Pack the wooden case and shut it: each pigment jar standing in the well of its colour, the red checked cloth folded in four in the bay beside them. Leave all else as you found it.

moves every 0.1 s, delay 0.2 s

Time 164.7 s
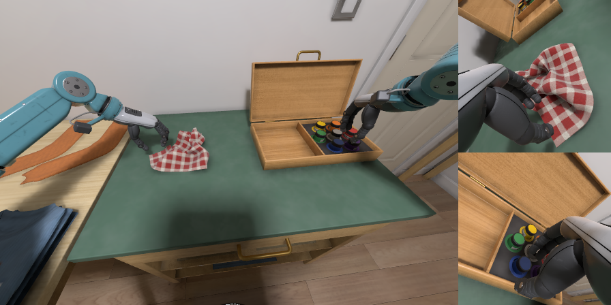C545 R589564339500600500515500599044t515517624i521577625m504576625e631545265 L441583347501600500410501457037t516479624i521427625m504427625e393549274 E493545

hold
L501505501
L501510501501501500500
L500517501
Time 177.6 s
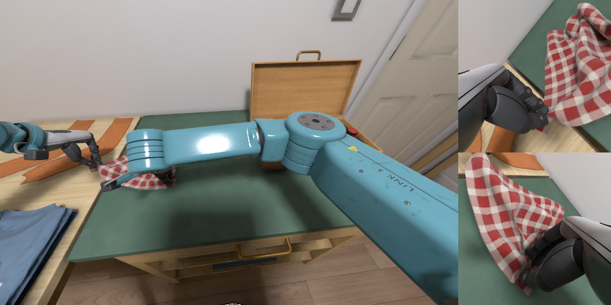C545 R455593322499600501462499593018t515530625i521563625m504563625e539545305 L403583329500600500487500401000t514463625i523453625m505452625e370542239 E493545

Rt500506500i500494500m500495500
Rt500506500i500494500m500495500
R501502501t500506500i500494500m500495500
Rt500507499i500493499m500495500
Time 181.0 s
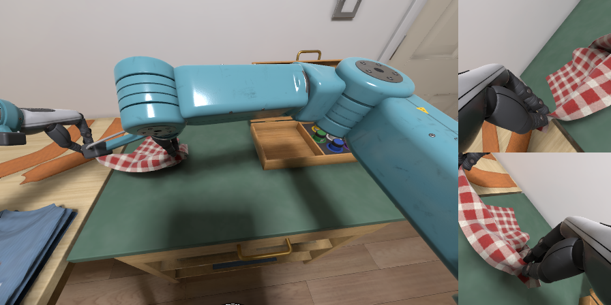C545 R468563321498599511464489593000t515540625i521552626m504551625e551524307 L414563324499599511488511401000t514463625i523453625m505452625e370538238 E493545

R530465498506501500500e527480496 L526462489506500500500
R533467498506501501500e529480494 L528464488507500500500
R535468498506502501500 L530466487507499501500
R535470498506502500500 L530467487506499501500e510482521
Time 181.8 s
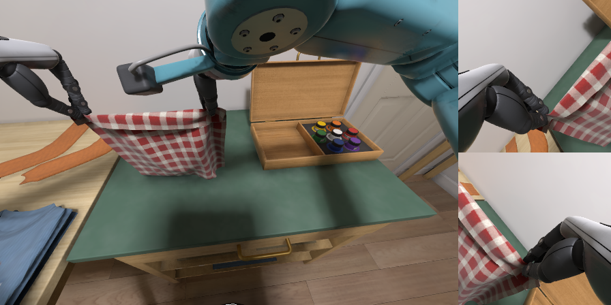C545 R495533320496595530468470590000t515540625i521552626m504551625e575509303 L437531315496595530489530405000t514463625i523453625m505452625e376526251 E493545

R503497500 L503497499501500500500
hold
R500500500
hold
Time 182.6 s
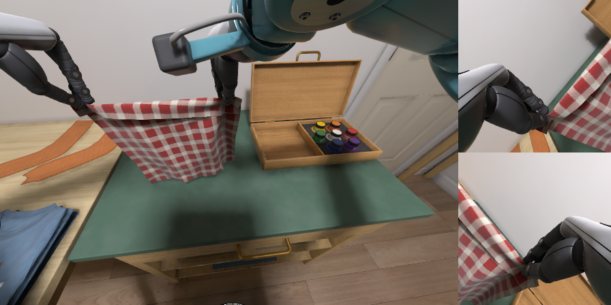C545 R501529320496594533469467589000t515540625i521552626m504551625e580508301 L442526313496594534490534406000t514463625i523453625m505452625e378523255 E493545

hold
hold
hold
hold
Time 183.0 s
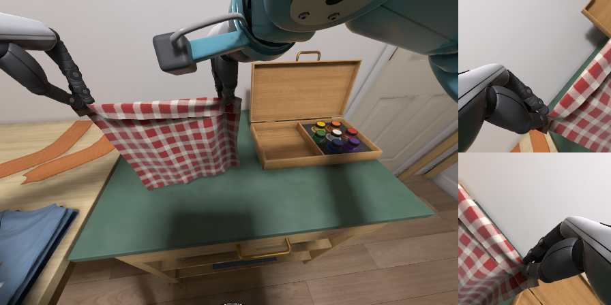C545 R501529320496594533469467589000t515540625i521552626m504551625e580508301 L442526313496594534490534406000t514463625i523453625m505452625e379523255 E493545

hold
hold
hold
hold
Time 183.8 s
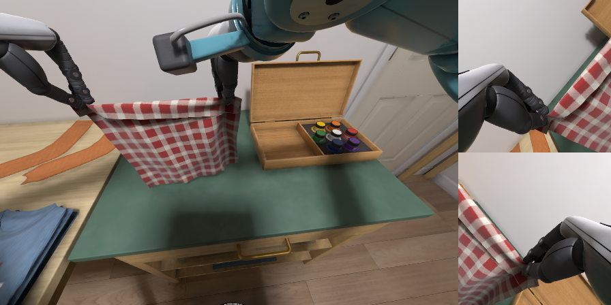C545 R501529320496594533469467589000t515540625i521552626m504551625e580508301 L442526313496594534490534406000t514463625i523453625m505452625e378523255 E493545

hold
hold
hold
hold
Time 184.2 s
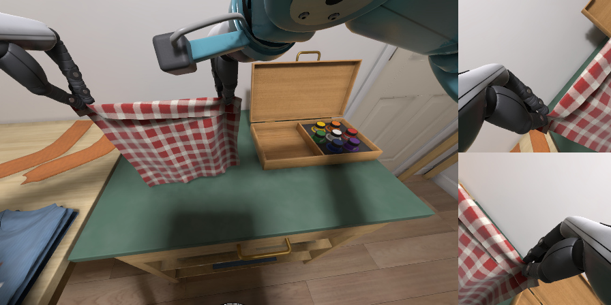C545 R501529320496594533469467589000t515540625i521552626m504551625e580508301 L442526313496594534490534406000t514463625i523453625m505452625e378523255 E493545

hold
hold
hold
hold
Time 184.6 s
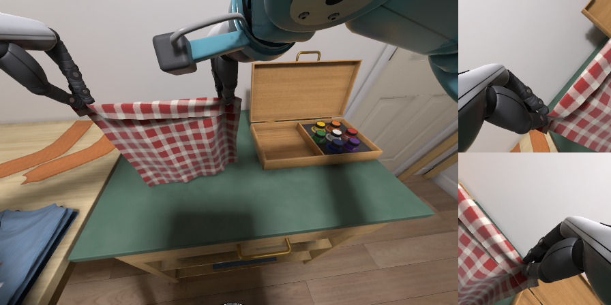C545 R501529320496594533469467589000t515540625i521552626m504551625e580508301 L442526313496594534490534406000t514463625i523453625m505452625e379523255 E493545

hold
hold
hold
hold
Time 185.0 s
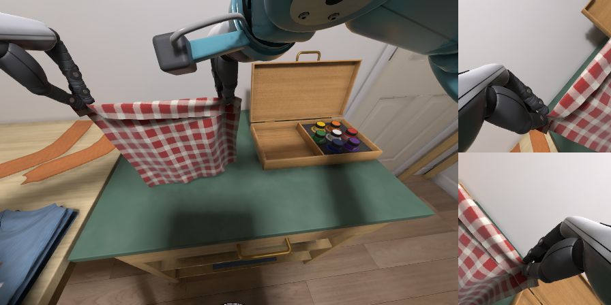C545 R501529320496594533469467589000t515540625i521552626m504551625e580508301 L442526313496594534490534406000t514463625i523453625m505452625e379523255 E493545

hold
hold
hold
hold
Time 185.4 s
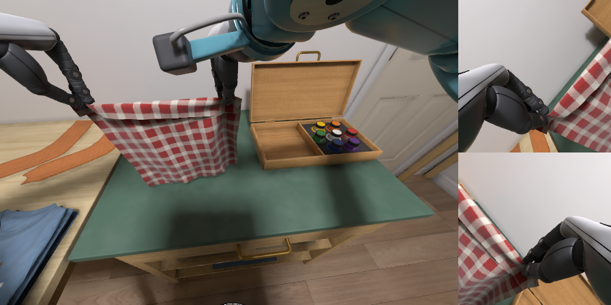C545 R501529320496594533469467589000t515540625i521552626m504551625e580508301 L442526313496594534490534406000t514463625i523453625m505452625e379523255 E493545

hold
R500501501 L500500501
R500505505499500500500 L499504504499500500500
R500510510498500500500 L499510509498500500500
R499515516497500500500 L498515516497500500500
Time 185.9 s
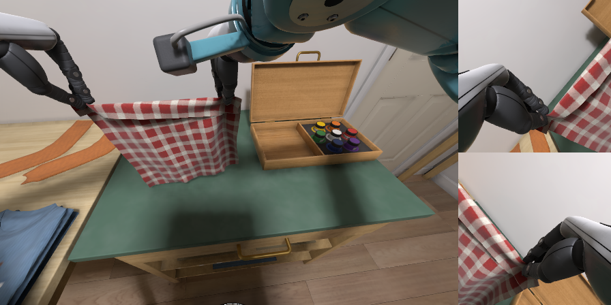C545 R501529321496594533468467589000t515540625i521552626m504551625e580508301 L442526313496594534490533406000t514463625i523453625m505452625e379523255 E493545

R498518520497500500500 L497518521497500499500
R497520524497500500500 L497520524496500499500
R496522526497500500500 L497521526497500500500
R497523528497500499500 L497522528497500500500
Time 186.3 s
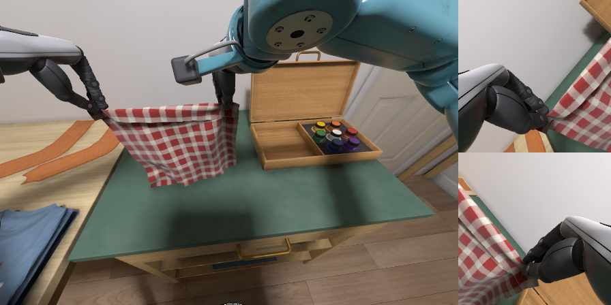C545 R500536328497596529469471591000t515540625i521552626m504551625e581513303 L441533320497595529490529405000t514463625i523453625m505452625e379526257 E493545

R497522529497500499500 L496523529497500500500
R496522530497500500500 L496523531498500500500
R496523531e498513504 L496523532498500499500e505508509
R497524532498500500500 L496523532
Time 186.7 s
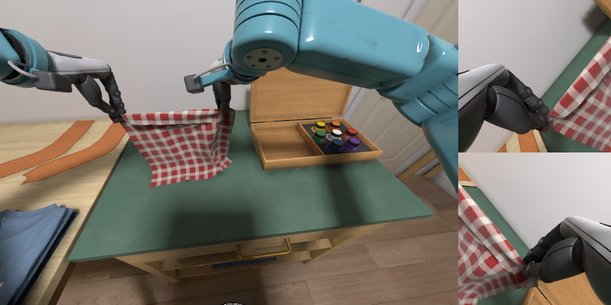C545 R499545340498597524468477592000t515540625i521552626m504551625e580520305 L440543332497597524490524403000t514463625i523453625m505452625e381531261 E493545

R497523532498500500500 L496522531499500500500
R496522532498500500500 L496522531498500500500
R496523532498500500500 L496523532498500500500
R496523532 L496523533498500500500
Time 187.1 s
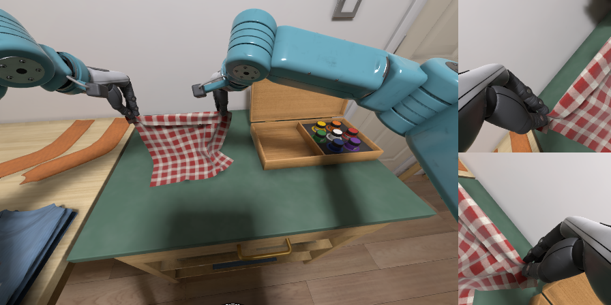C545 R498555353498598520468480593000t515540625i521552626m504551625e578526307 L438552345497598521490521403000t514463625i523453625m505452625e384534266 E493545

R496523532499500500500 L496523532
R496523532498500500500e487510502 L496522532499500499500
R496523532498500500500e484509502 L496522532498500499500
R496522531498500500500 L497522532498500500500
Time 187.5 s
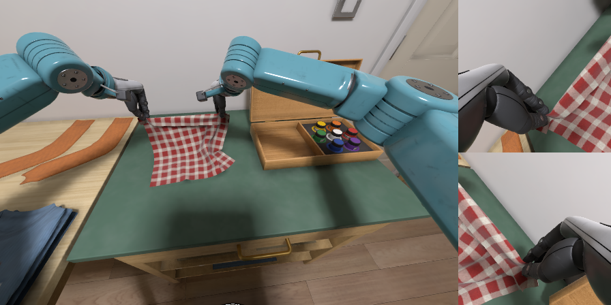C545 R496565367499598517468483593000t515540625i521552626m504551625e573532308 L437562359498598518490518402000t514463625i523453625m505452625e389538272 E493545

R496522530 L497522530499500500500
R497518525499500501500 L497518525499500500500
R498513519 L497513520
R499506511500500500500 L499507511500500500500
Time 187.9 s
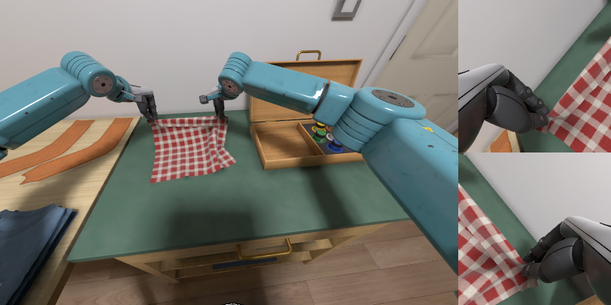C545 R494575379499599514468486594000t515540625i521552626m504551625e565536309 L435572372498599514491514401000t514463625i523453625m505452625e397542279 E493545

hold
R499500500
hold
hold
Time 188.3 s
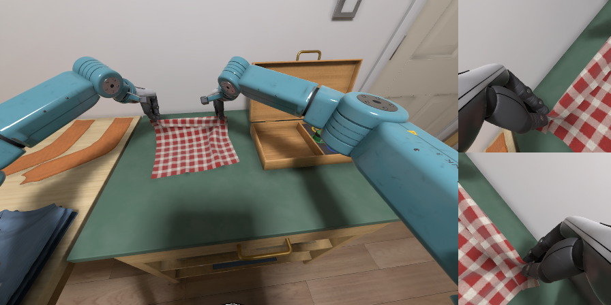C545 R494577383499599513468487594000t515540625i521552626m504551625e560538309 L435574376498599514490513401000t514463625i523453625m505452625e401543282 E493545

hold
hold
hold
R499500500
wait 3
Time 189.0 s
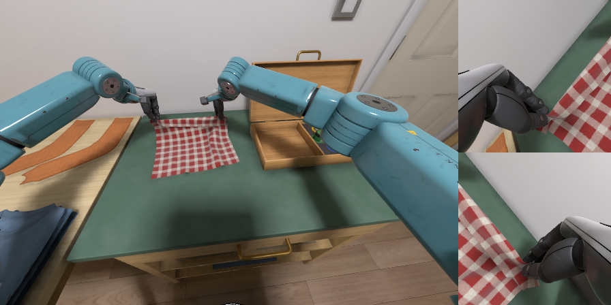C545 R494577383499599513468487594000t515540625i521552626m504551625e560538309 L435574376498599514490514401000t514463625i523453625m505452625e400543282 E493545

hold
R502499492498499500500 L501500492499500500500e495496497
R503499485497499500500 L503499483497499500500
R505498478496499499500 L504498475496499499500
R505499473495499499500 L506499470495499499500
R505499471494498499500e518495499 L506500467494498499500
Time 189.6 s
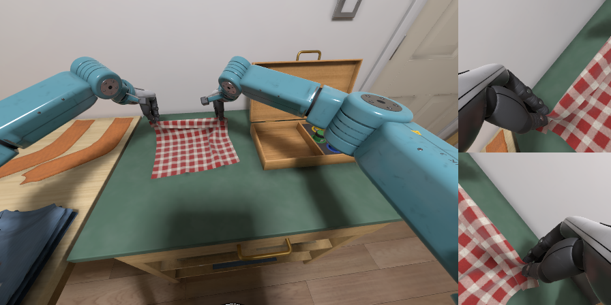C545 R494577380498599511468489594000t515540625i521552626m504551625e563538309 L435574372498599512491512401000t514463625i523453625m505452625e398542280 E493545

R506499471494498499500 L506500466494498499500
R506501472495498499500 L506502467494498499500
R506505474495498500500 L507506468495498499500
R506510478497497500500 L508511469497497500500
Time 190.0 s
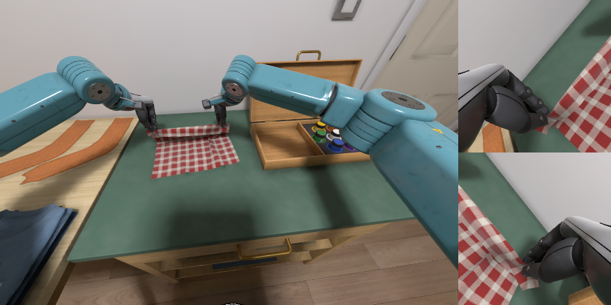C545 R496577368500600504465496594000t515540625i521552626m504551625e570537309 L438574359499600505493505400000t514463625i523453625m505452625e392542275 E493545

R506513480498497500500 L507515471498497500500e490503489
R506513480499497499500 L507515472499497500500
R505511481499497499500 L507514473499497500500
R505509481500497500500 L506512474500497500500
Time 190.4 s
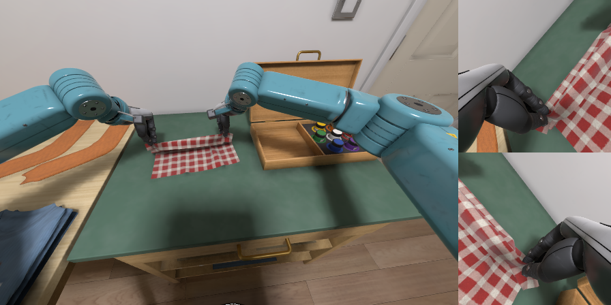C545 R499580358500600500462500592000t515540625i521552626m504551625e577539308 L441578345500600501497501400000t514463625i523453625m505452625e388543270 E493545

R505508482500497500500 L505510476500497500500
R503509486 L505511481
R502511492499499500500 L503513488499499500500
R501515498499499500500e502504499 L501516497
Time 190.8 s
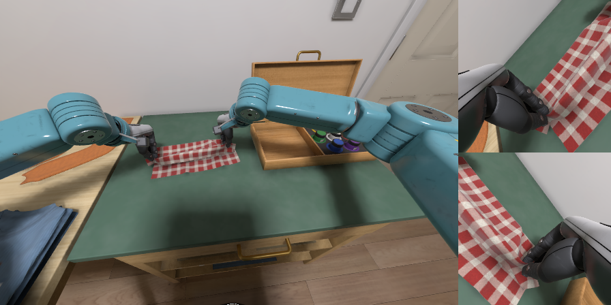C545 R501585349500600500458500591000t515540625i521552626m504551625e582541307 L444584334500600501502501400000t514463625i523453625m505452625e385546266 E493545

R500516502 L500517502
R499514504 L499514504
R500512504 L499511503
R500507502 L500507502
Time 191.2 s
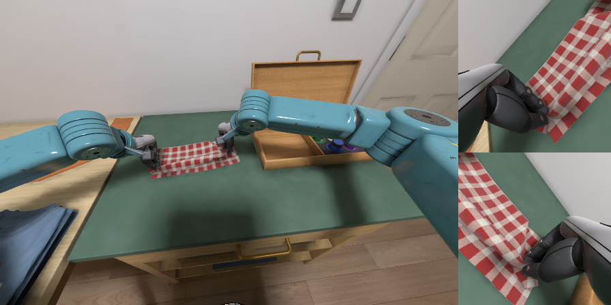C545 R502590348500600499456501590000t515540625i521552626m504551625e583544306 L444590332500600500503500400000t514463625i523453625m505452625e384549266 E493545

hold
hold
hold
hold
